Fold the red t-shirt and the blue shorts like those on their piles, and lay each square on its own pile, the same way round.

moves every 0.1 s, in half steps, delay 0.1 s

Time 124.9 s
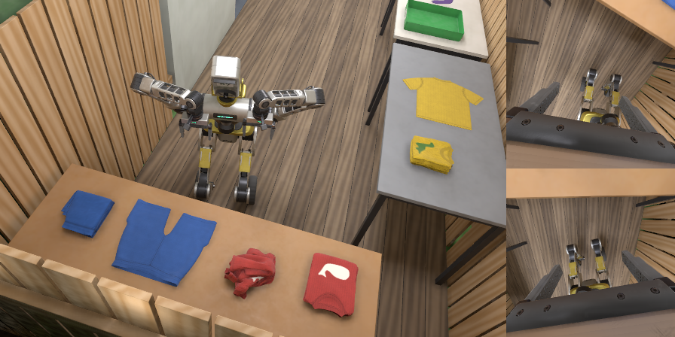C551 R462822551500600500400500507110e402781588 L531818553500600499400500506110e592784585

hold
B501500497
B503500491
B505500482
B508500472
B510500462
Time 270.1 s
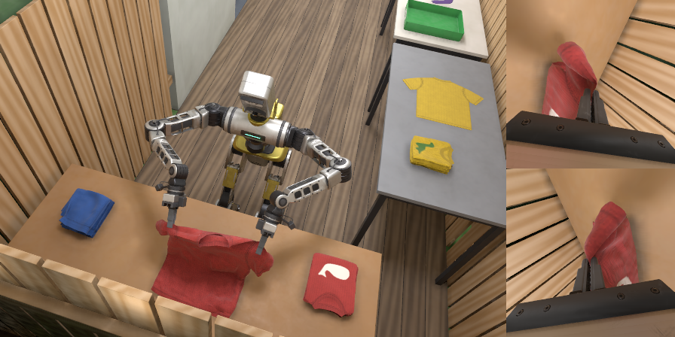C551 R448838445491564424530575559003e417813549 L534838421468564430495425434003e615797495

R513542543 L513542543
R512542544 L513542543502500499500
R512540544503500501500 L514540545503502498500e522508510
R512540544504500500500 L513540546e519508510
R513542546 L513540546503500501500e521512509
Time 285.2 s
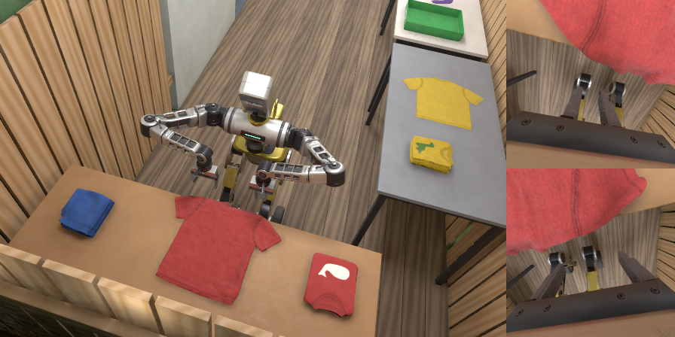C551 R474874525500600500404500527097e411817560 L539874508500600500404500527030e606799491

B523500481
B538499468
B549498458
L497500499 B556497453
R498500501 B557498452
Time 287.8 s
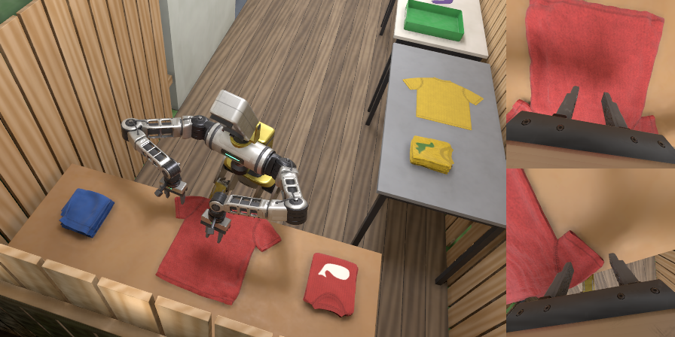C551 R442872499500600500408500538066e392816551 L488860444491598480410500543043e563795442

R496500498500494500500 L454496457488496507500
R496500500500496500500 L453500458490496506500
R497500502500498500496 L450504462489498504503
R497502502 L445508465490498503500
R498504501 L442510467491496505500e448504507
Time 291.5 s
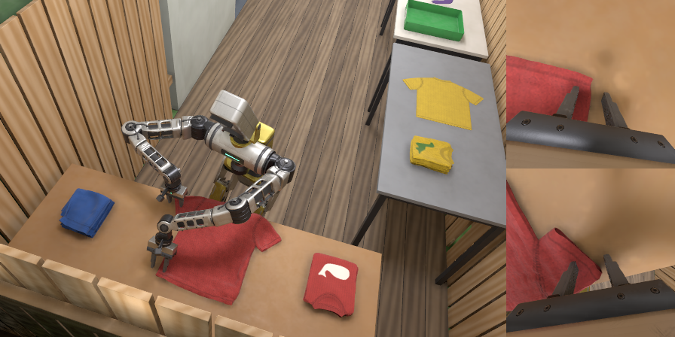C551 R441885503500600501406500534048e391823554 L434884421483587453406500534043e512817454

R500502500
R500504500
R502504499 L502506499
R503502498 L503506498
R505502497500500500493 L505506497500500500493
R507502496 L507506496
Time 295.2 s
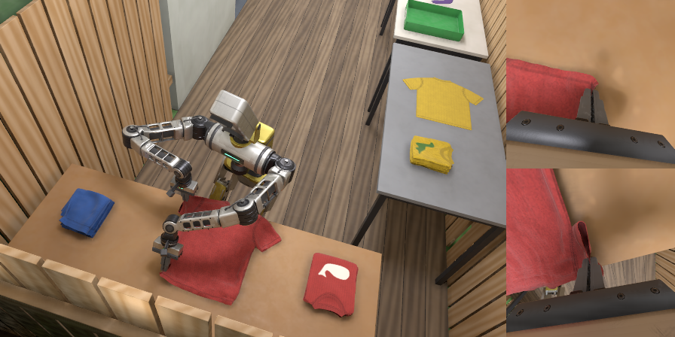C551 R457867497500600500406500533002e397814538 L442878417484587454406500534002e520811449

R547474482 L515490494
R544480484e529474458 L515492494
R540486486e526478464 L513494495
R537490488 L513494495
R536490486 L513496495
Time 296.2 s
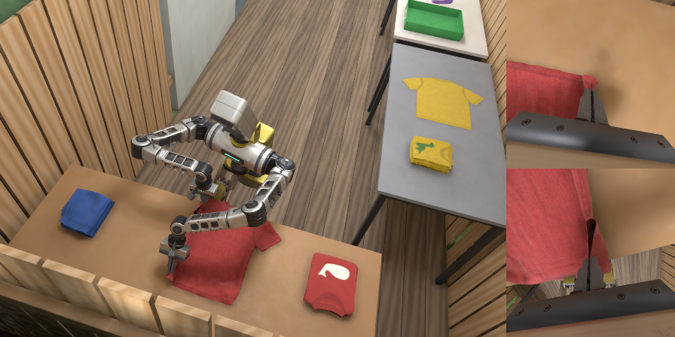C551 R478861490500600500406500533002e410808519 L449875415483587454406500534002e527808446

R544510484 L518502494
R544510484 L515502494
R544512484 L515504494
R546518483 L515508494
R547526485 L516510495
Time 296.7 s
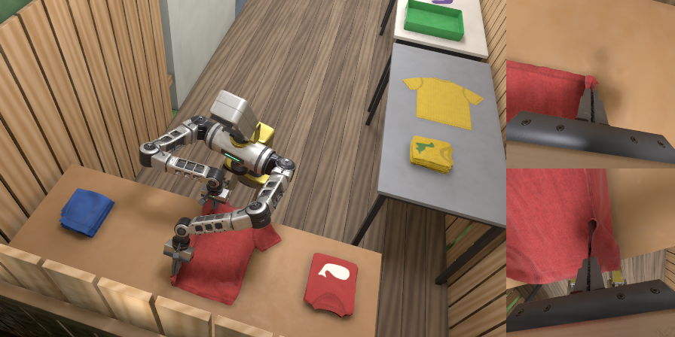C551 R489863486500600500406500533002e420808510 L453876413483587454406500534002e531808444

R542532485 L516512495
R538536485 L515512494
R534536487 L511512496
R527538491 L508514498
R521540493 L508514498
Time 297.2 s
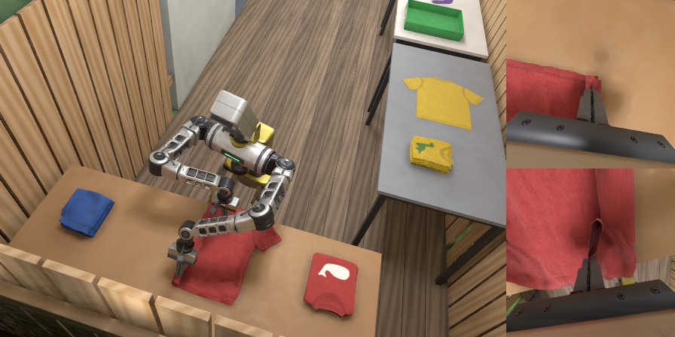C551 R500873482500600501406500533002e430812503 L457879412483587454406500534002e534808443

R518538494 L505514497
R510524497 L503510498
hold
R500500500
hold
hold
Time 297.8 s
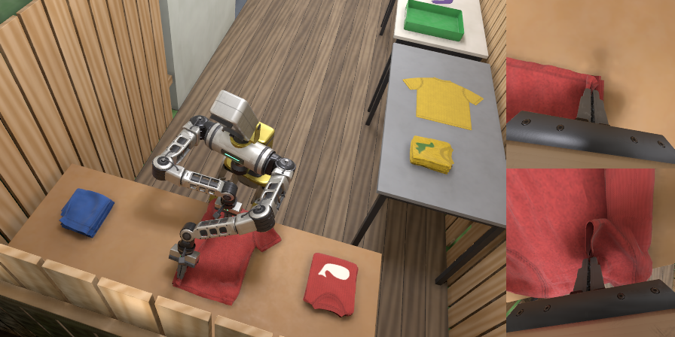C551 R503879481500600500406500533002e434816501 L458881412483587454406500534002e535810442

hold
R502506499
R503514498 L498502501
R505514497501502502500 L498502501498500501500
R508510498501502502516 L498502501498500501515
R510506497 L502500499
R511504496500500500523 L506500499500500500517
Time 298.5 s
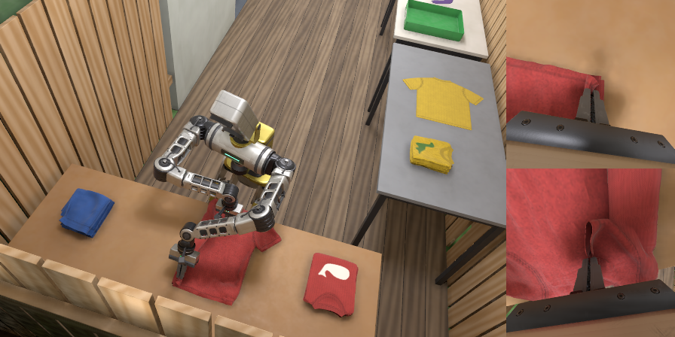C551 R504882480500600501406500534018e436818499 L457882412483587453406500534017e534810442

R513502495 L511500496
R515500494500500500518 L515500494500500500517
R517500493 L518500494
R519500494 L518500494
R521500493 L519498494
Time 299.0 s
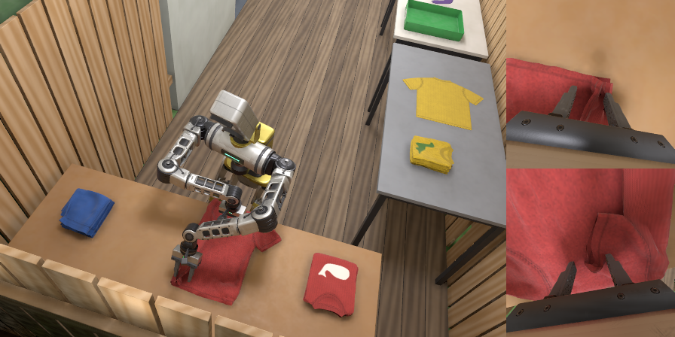C551 R508882479500600501406499534055e439818498 L460882411483587453406500534050e537809441

R525498491 L520498491
R529498490 L521498493
R529496490 L521498493
R523496492 L523496492
R515494494 L523494492
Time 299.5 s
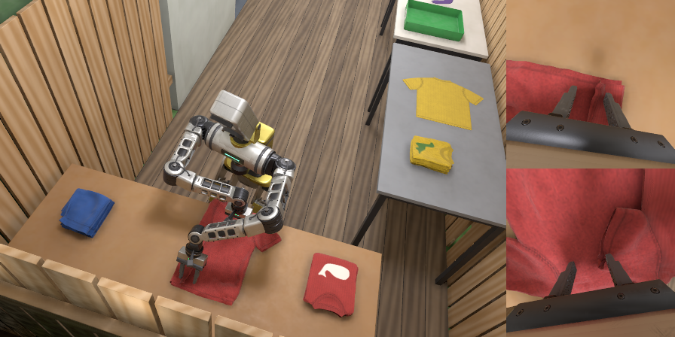C551 R515881476500600501406499534055e447818496 L466881409483587453406500534050e544808440

R507486496 L524488493
R502476496 L524480498
R501460497 L523468500
R499448498 L523456500
R499436498 L524446502
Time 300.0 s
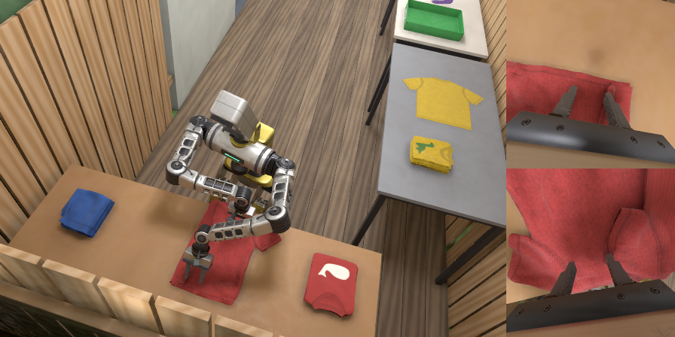C551 R517876475500600501406499534055e448816496 L472877408483586453406500534050e550805439

R499436498 L523444503
R499458498 L514464504
Le505488504
R500500500
hold
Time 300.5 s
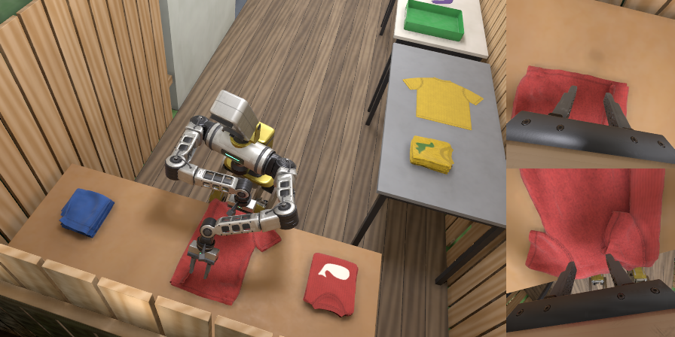C551 R516864475500600501406500534055e448810497 L477866408483587453406500534050e555800441

hold
L500500500
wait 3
B499500504
B499500514
B500500529
R503500501 L503500498 B500500544
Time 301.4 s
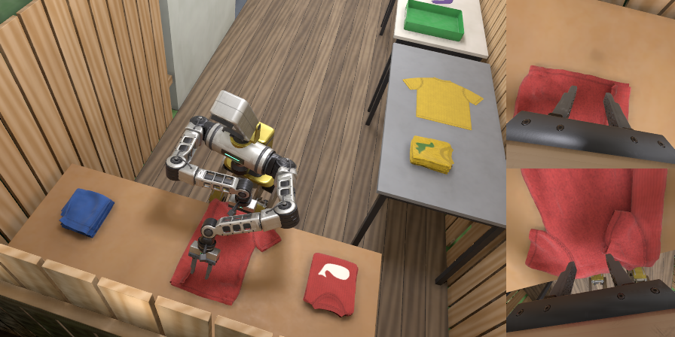C551 R518864475500600501405500533055e449810496 L479866408484587453405500532050e557800441

B500500557
R503500501 B500500565
B500500570
L500500500 B500500571
L503500501 B500500569
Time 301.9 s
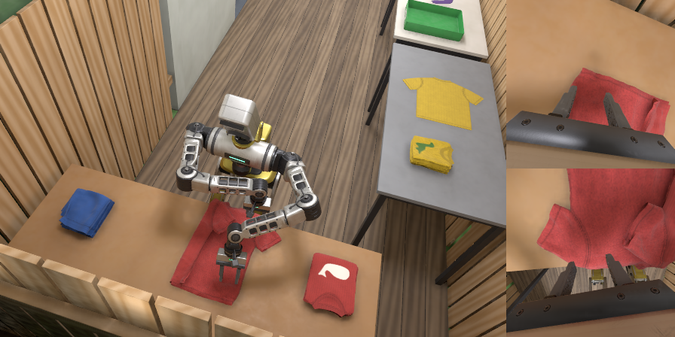C551 R536864477500600501400500509055e466810479 L515866402496587450400500509050e585800456

B500500563
L500500500 B500500553
B500500541
L497500499 B500500526
L497500499 B500500511
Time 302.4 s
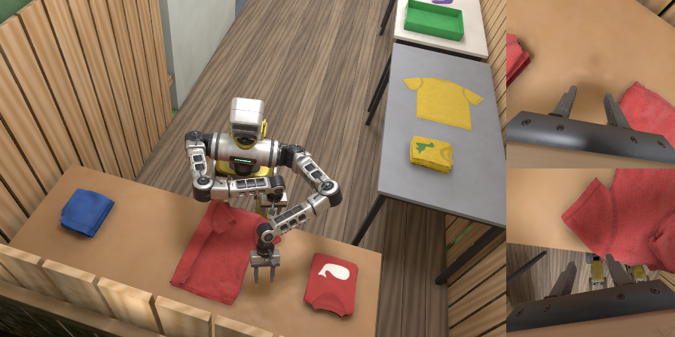C551 R551864482499600500401499489055e480810471 L545866405505587450401500489050e601800469

R497500499 L496500500
hold
hold
hold
R468494493496504500500 L525494504504504500500
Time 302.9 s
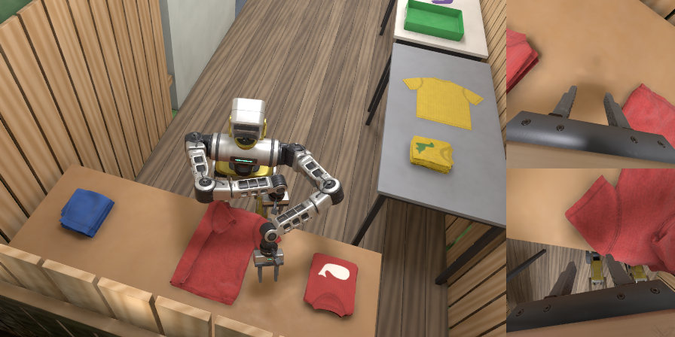C551 R551864483499600500401499488055e480810471 L545866405506587450401500488050e601800469

R435490484493508500497 L553490509509510499500
R424488479490510499500 L563488512512512500500
R426490476491510501500 L556492516512512500500
R430490471491510501500 L549492518512510500500
R433492467491510501500 L546492520512510500500
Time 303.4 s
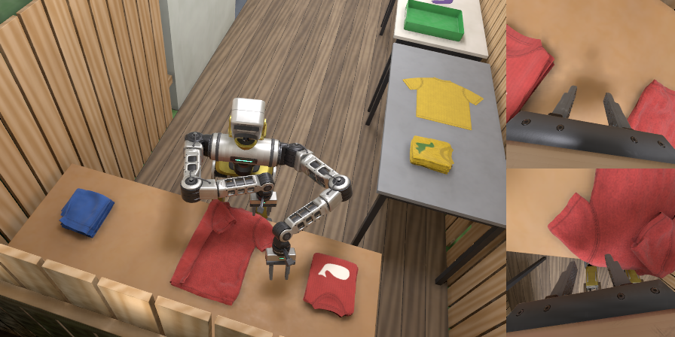C551 R536862478500600494400500495052e465807469 L557864408502590456400501496050e612800475

R440494463491508501500 L541494523512512500500
R451496459491508501497 L534496527512512500500
R461498453489510502497 L527498531512510500500
R468498449489510502500 L519498533512510500500
R475498441488508500500 L512500537512510500500
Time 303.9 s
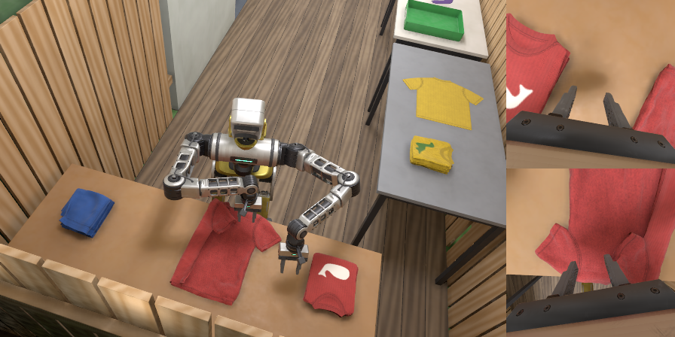C551 R522860468499599485400500503049e450806471 L567863414498594466400500506050e621802481

R478500434487508501500 L508502542512510497500
R481504430488508503500 L504504546512510497500e510494513
R479506424488508503497 L498504549512510497500
R479506420487508501497 L496506553512508497500
R478506418487506501500 L494508554512508497500
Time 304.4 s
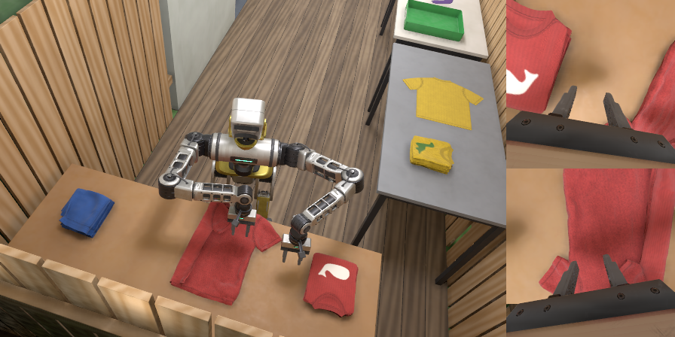C551 R515861450497597475401499511046e445807471 L569863426497597477401500516050e625801485

R478508418487506501500 L491510553512508497500
R477510421486508504500 L489510553512510497500
R478510425486508504500 L488510551512510497500
R481510428487508501500 L487510546512508497500
R488512431488508500500 L487510542511506498500
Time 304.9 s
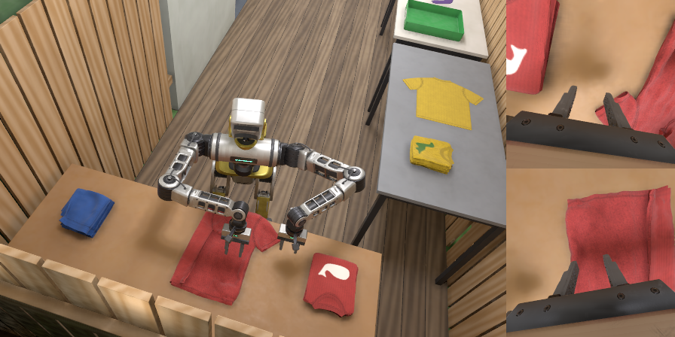C551 R509863426492592462402499519046e445810471 L566866442498599489403500525050e627802487

R494514434492506502500 L485512538508506498500e497494499
R504518435492506502500 L484516537506506499500e496494498
R513520435492506502500 L483516535506504499497
R522524434492506502500 L480518534506504499497
R529526435494508501497 L479518533506506499500
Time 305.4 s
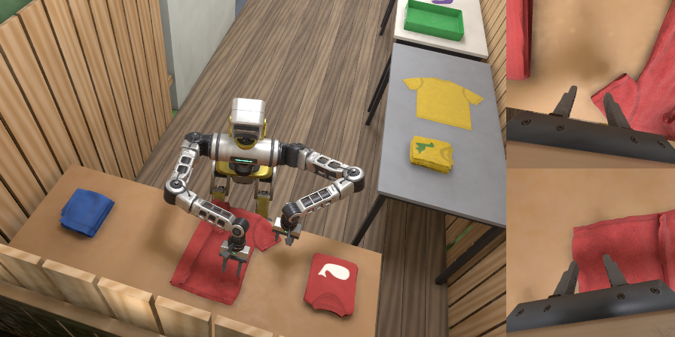C551 R509867410489589457403500524046e452813469 L562869451499600495404500529047e626802486

R532526435491508501500 L478520531506506499500
R533526442491506501500 L479520528
R523518464 L485512518502502499500
hold
hold
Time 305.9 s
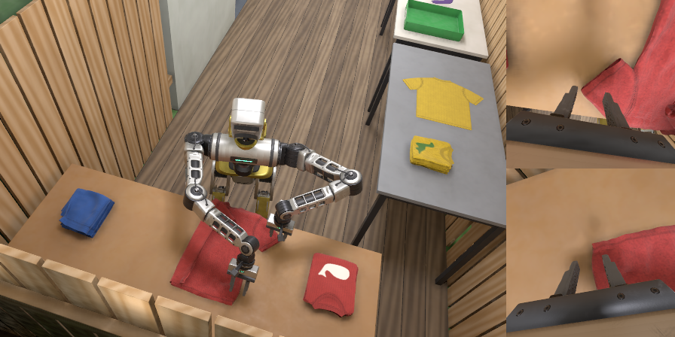C551 R516874395485587452405500530043e470820468 L557874458500600499406500533047e623802483

R501498502500500500500
hold
R500502500 L502502499
R497510499 L505512501
R496520500 L512522505502500499500
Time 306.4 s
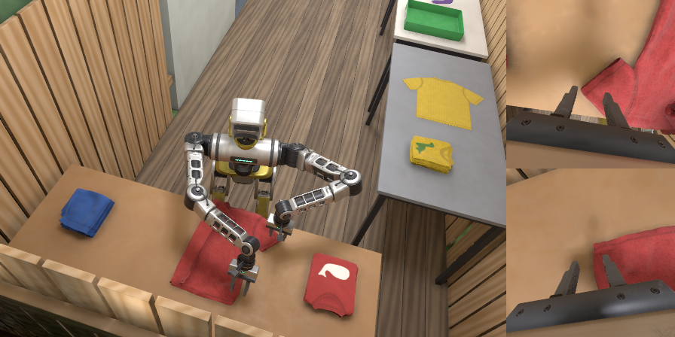C551 R516874395485587452405500530043e470820468 L557874458500600499406500533047e623802483

R497524502 L512524505
R497522502 L509522504
R496520500 L506522503
R498520501 L505522501
R500518500 L503520501
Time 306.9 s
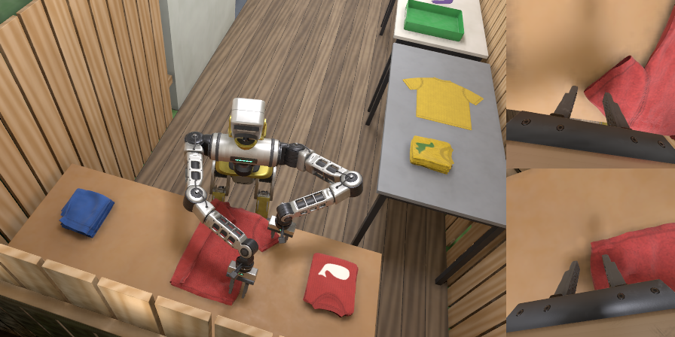C551 R515879395485587452405500530043e469822468 L560880459500600500406500533047e624805483

R500514500 L501518502e499498498
R500512500 L500516500e495500496
R500512500 L500512500
L500508500
R500504500
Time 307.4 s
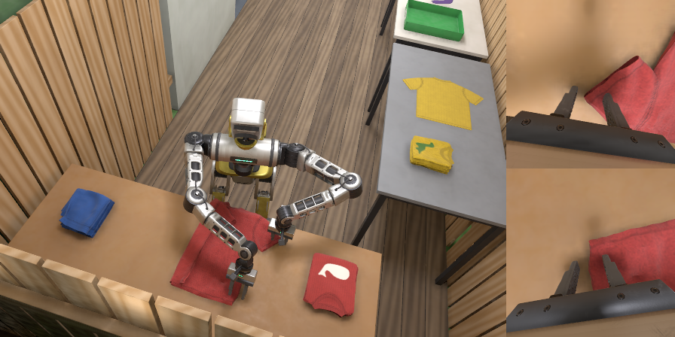C551 R515884395485587452405500530043e470824468 L560885460500600500406500533047e624807483

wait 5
R499498498
hold
hold
hold
hold
R500502500 L500504500
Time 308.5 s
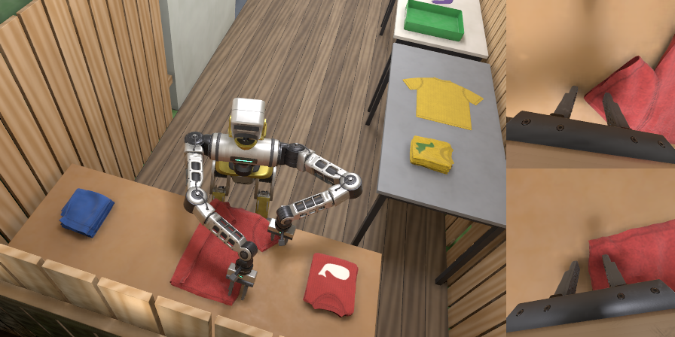C551 R515884395485587452405500530043e470824468 L560885459500600500406500533047e624807483

R499504498 L500506500
L500506500
L500506500
R500502500
hold
R501504497 L500504500
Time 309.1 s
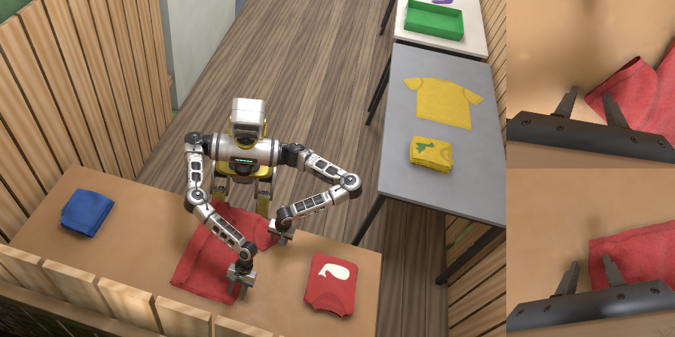C551 R515884395485587452405500530043e470825468 L560886459500600500406500533047e624807482

R499502498 L498504501
R496502500 L497504502
R494502501500500500493 L495504503500500500493
R494502501 L493504504
R494502501500500500489 L495504503502500499493
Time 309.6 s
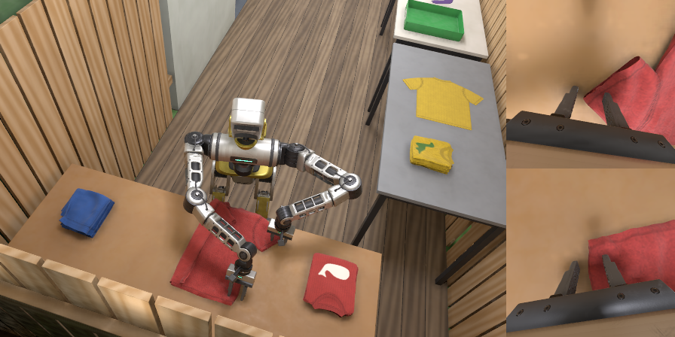C551 R514885395485587452405500530041e469825468 L559886460500600500406500533040e624807482

R494502501 L493504504
R496502500500500500494 L495504503500500500492
R494502501 L493504504
R494502501500500500493 L495504503500500500494
R493502500 L493504504
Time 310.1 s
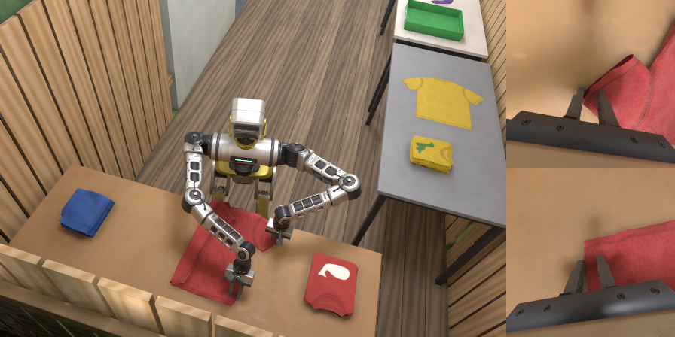C551 R513885395485586452404500530024e467825468 L558886460499600500406500533025e623807481

R494504501500500500494 L493504504502500499493
R494504501 L493506504
R494504501500500500497 L495506503502500499496
R493504500 L495506503
R496504500502500499495 L495506503500500500495
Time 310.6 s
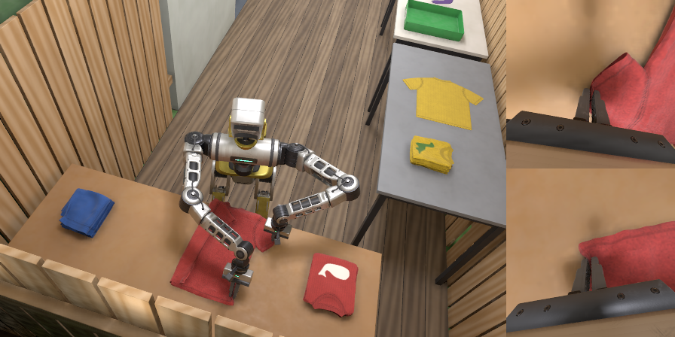C551 R511885395485586452405500530006e465824468 L556886461500600500406500533006e621807480

R497504499
hold
hold
R499506498
hold
hold
R500504500
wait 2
R500498500 L498490501
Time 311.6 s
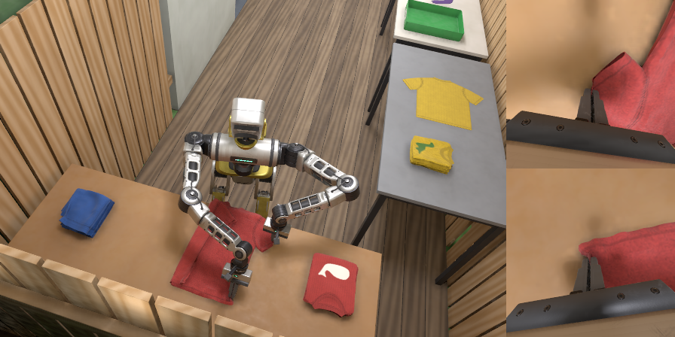C551 R511885395485587452405500530002e464824468 L555886461500600500406500533002e621807479

R500490500 L497474502501500497500
R498482501 L495464503
R496480500 L491460505
R496482500 L486460504
R494484501 L481460506
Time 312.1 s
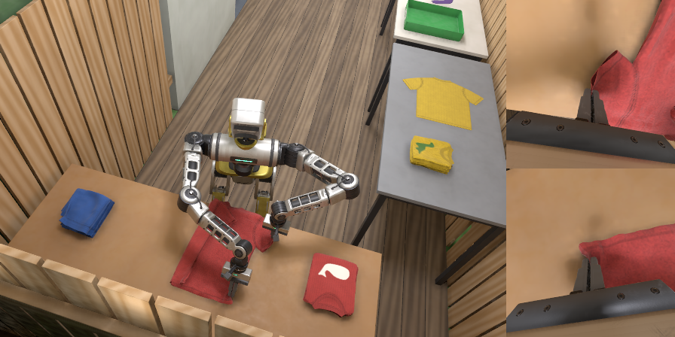C551 R510882396485587452405500530002e463823468 L554879462501600500406501533002e620804480

R490484503 L474460508
R489484504 L469462511
R487484505 L463462512e469470490
R484484505 L458462515
R482486506 L453466515
